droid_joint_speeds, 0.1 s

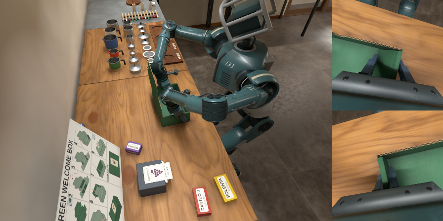R joints 97 35 -108 103 -67 86 -118, 363 -136 799, -39 -3 -92, -4 100 -2, 9. L joints 112 27 -123 105 130 -70 62, 350 92 818, -40 -9 -91, -7 100 -7, 55. Torso joints 263. Base. Camera 574 838 1685, -12 -67 -73, -98 20 -2

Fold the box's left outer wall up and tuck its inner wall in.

[0.00, 0.00, 0.00, 0.00, 0.00, 0.00, 0.00, 0.96, -0.05, -0.02, -0.02, -0.07, 0.03, -0.11, -0.07, 0.86, 0.000, 0.000, 0.000, 0.00]
